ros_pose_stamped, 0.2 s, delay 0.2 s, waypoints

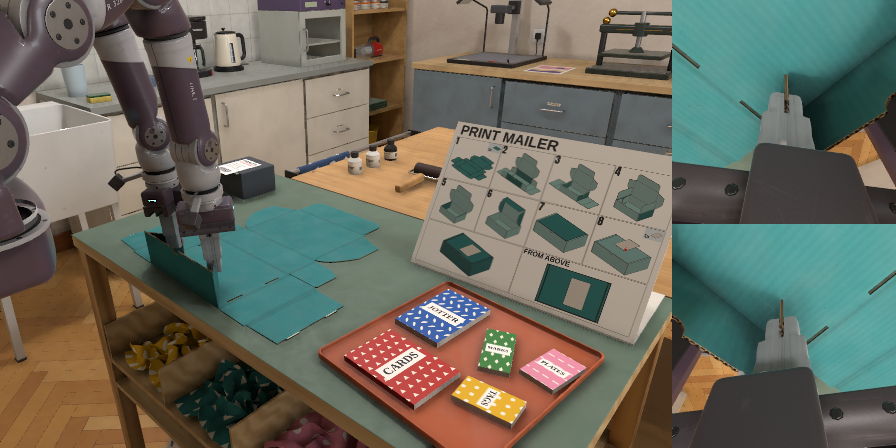R 409 -74 59, 5 1 -100, 82 -57 3, 2. L 410 68 59, 4 -2 -100, -82 -57 -3, 2. Base. Camera -44 -846 524, 64 65 -41, 70 -71 -2
right_pose: {position: {x: 0.4090, y: -0.0736, z: 0.0588}, orientation: {x: 0.885, y: 0.465, z: 0.025, w: 0.005}}
right_gripper: {position: 0.0023}
left_pose: {position: {x: 0.4101, y: 0.0683, z: 0.0589}, orientation: {x: -0.886, y: 0.464, z: -0.022, w: 0.003}}
left_gripper: {position: 0.0023}
base: {forward: 0.0000, left: 0.0000, turn_left: 0.000}

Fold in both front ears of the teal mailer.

right_pose: {position: {x: 0.4015, y: -0.0686, z: 0.0576}, orientation: {x: 0.853, y: 0.521, z: 0.022, w: 0.005}}
right_gripper: {position: 0.0000}
left_pose: {position: {x: 0.4023, y: 0.0622, z: 0.0586}, orientation: {x: -0.850, y: 0.526, z: -0.022, w: 0.003}}
left_gripper: {position: 0.0000}
base: {forward: 0.0001, left: -0.0003, turn_left: 0.001}
